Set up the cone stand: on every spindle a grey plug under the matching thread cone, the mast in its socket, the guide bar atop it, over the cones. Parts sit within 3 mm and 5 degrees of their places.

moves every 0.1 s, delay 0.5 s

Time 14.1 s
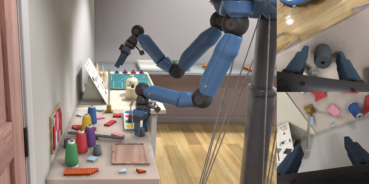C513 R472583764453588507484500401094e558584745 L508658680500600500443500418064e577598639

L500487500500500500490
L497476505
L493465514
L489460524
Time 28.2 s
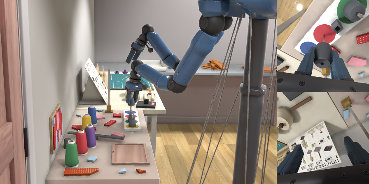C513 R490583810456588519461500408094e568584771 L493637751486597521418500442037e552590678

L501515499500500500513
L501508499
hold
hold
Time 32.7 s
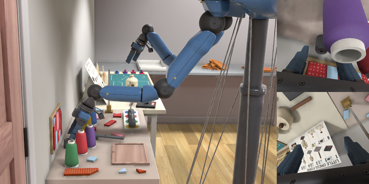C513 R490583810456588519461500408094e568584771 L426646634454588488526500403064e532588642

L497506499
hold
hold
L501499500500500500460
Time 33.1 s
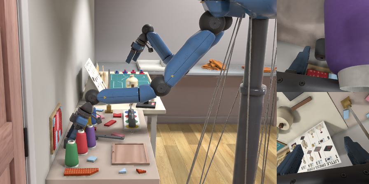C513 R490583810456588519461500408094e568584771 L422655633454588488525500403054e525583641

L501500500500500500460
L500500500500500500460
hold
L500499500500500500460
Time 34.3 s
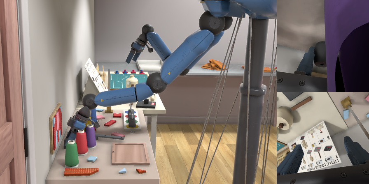C513 R490583810456588519461500408094e568584771 L420657633454588488525500403038e524582641

L508476504500501500500
L504478506500503500500
L508475516500505499500
L513470528500506500500
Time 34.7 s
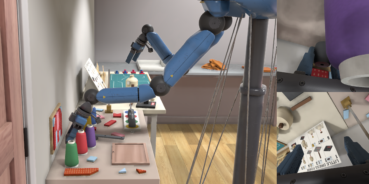C513 R489583810456588519461500408094e568584771 L423648634453588488525500403038e531587642

L518473537500507500500
L522480543500508500500
L523486546500508500500
L522491547500507500500
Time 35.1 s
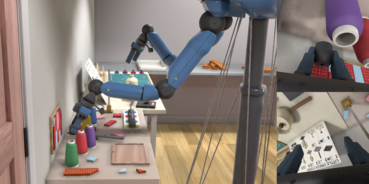C513 R490583810456588519461500408094e568584771 L427638636453588489522500403038e535590643

L522495547500507499500
L523496547500507499500
L524498548500508500500
L524499548501508500500
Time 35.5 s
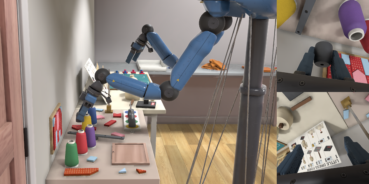C513 R490583810456588519461500408094e568584771 L435627653452588494512500401038e542593648

L524500548501507500500
L524500548500507500500
L523500548500508500500
L523501547500508500500
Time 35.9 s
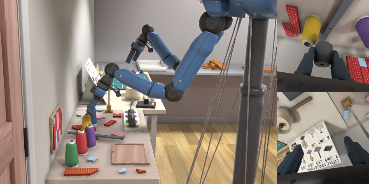C513 R489583810456588519461500408094e568584771 L445625674452588499501499400038e547595654

L523502547501508500500
L523501547501507500500
L524501548500507500500
L524502548500508500500
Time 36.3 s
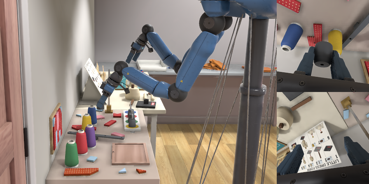C513 R490583810456588519461500408094e568584771 L455625696452588505490499401038e551596659

L524502547501508499500
L524502547501508499500
L524502548500507500500
L524503547500507500500
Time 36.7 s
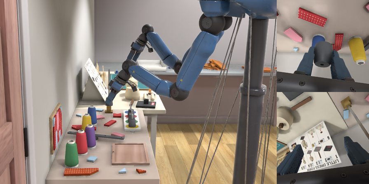C513 R489583810456588519461500408094e568584771 L463626714453588510480500402038e553596663

L524504547500508500500
L524505547500508500500
L523506546501507500500
L522507542501507500500
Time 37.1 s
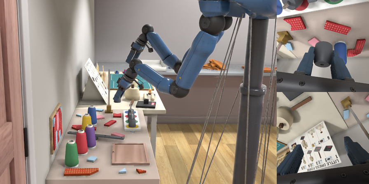C513 R490583810456588519461500408094e568584771 L473627736455588515468500405038e554594671

L517507532500506500500
L511506520
L505504509501502499500
hold
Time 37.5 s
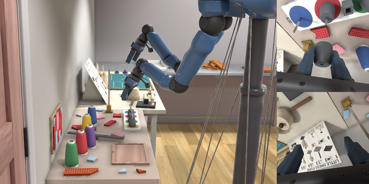C513 R490583810456588519461500408094e568584771 L485629759457588520457499410038e555588684

L500500499500500500500
hold
hold
L500504501
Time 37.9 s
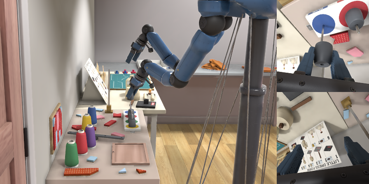C513 R490583810456588519461500408094e568584771 L491632772458588523451500413038e555585689

L499508501
L499511500
L499514500
L500520500
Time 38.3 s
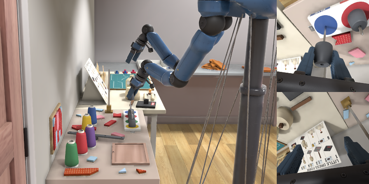C513 R489583810456588519461500408094e568584771 L491632772458588524451500413038e555585689

L500525500
L501528500
L501527499
L500522500
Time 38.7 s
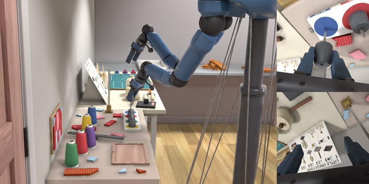C513 R490583810456588519461500408094e568584771 L490636772458588524451500413038e555585689

L500516500500500500512
L501507500
L501502499
hold
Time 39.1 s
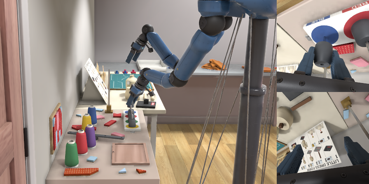C513 R490583810456588519461500408094e568584771 L490648772458588523451500413038e555584690

L500498500
L500490500
L500479499500500500522
L498466493500500499500
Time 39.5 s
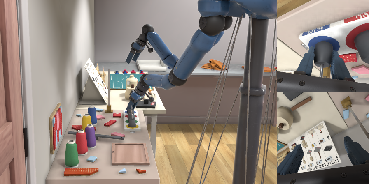C513 R490583810456588519461500408094e568584771 L491653772458588523451500413049e554583691

L496457486
L491460472499500498500
L487467460498500498500
L484477452498500498500
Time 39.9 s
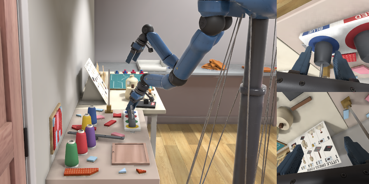C513 R489583810456588519461500408094e568584771 L490651772458588523451500413057e555584690

L483483449498500498500
L483488448499500498500
L483491447499500498500
L482493446498500498500
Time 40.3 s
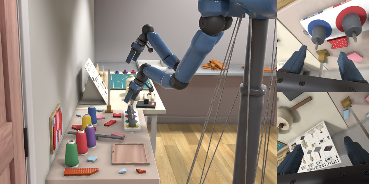C513 R490583810456588519461500408094e568584771 L488634763460589523451500413072e555589682

L482494447498500498500
L482496447498499498500
L483498447498499498500
L483498447498500498500
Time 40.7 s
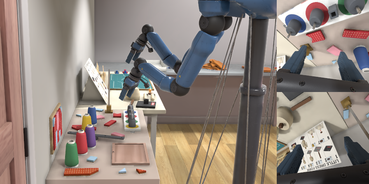C513 R489583810456588519461500408094e568584771 L482627744463590522450501413072e555593673

L483498447
L483499447499500498500
L483500447498500498500
L482499447498499498500
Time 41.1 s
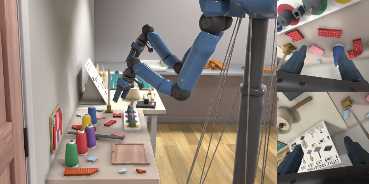C513 R490583810456588519461500408094e568584771 L474625718466592520451500413072e555597661

L483499447498499498500
L483500447499500498500
L483501447499500498500
L483501447498500498500
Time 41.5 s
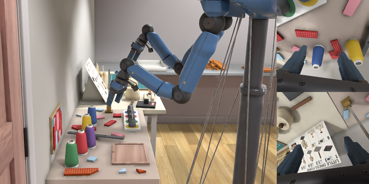C513 R490583810456588519461500408094e568584771 L467624694469593519450501413072e554598653

L483502448
L483503448498500498500
L483503447498499498500
L483505447498499498500
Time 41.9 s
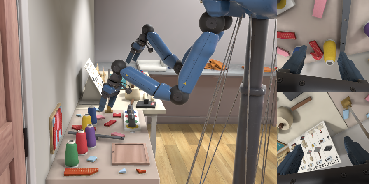C513 R490583810456588519461500408094e568584771 L460624671472594517450501413072e549597647

L483506448
L483507449499500499500
L484508451498500498500
L488506462
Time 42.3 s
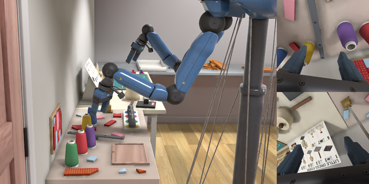C513 R490583810456588519461500408094e568584771 L453625647475596515450501413072e542594640

L492504475
L497502488
hold
hold
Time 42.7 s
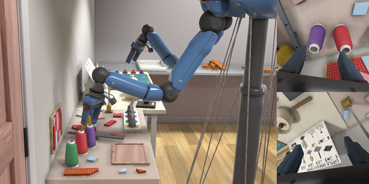C513 R490583810456588519461500408094e568584771 L446628627477596514451501413072e537590633

hold
hold
hold
L498508501
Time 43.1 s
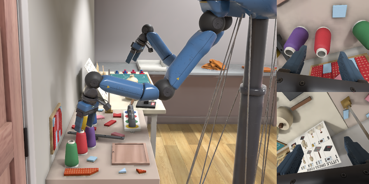C513 R489583810456588519461500408094e568584771 L443630615478597513450500413072e532586628

L497517503
L494527505
L492535505
L494530504
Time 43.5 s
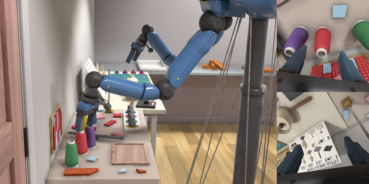C513 R489583810456588519461500408094e568584771 L443630615478597512451500413072e532587628

L496520503
L498510502500500500500
hold
hold
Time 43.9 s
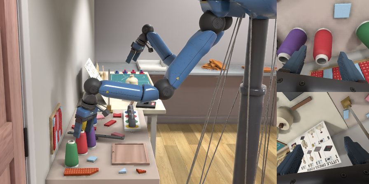C513 R490583810456588519461500408094e568584771 L440642617478597513450500413072e531586629

L500499500500500500460
L500500500500500500460
L500500499500500500460
hold
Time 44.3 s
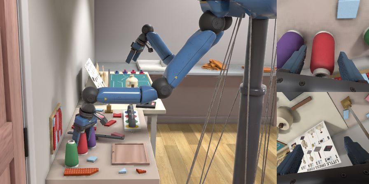C513 R489583810456588519461500408094e568584771 L439647617478597513450500413072e529585629

L500499500500500500460
L500499500500500500460
L500499500500500500490
L501499500500500500490
L501498500500500500490
